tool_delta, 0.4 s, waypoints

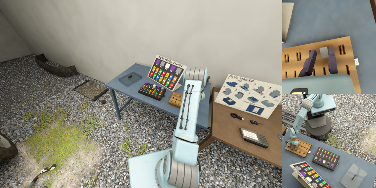R 499 642 638, 35 72 60, 87 0 -50, 34. Base. Head -12 43. Camera 713, 0 68 73, 100 0 0

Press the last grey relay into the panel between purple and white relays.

R488497512 B500500500 E501500
